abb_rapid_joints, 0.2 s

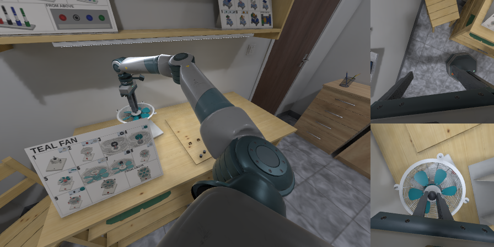R joints 103 42 -111 61 -76 84 164, 740 -437 167, 0 0 -100, -54 84 0, 27. L joints 14 116 5 110 121 -98 21, 378 533 385, 0 0 -100, 0 -100 0, 128. Torso joints 671. Base. Head -56 40. Camera 103 -69 606, 43 -63 -64, -83 -56 0
T_ROB_R: MoveAbsJ [103.2,41.6,-111.0,60.5,-75.7,84.3,163.7], vmax, fine, tool0;
T_ROB_R: g_MoveTo 27.4;
T_ROB_L: MoveAbsJ [14.1,116.1,5.0,110.5,121.1,-98.5,20.8], vmax, fine, tool0;
T_ROB_L: g_MoveTo 128.0;
Set_torso [670.8];
Set_base [0.0,0.0,0.0];
Set_head [-55.6,40.0];

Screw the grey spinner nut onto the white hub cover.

T_ROB_R: MoveAbsJ [103.2,41.7,-111.0,60.7,-75.7,84.4,163.9], vmax, fine, tool0;
T_ROB_R: g_MoveTo 17.6;
Set_base [0.0,-0.1,0.0];
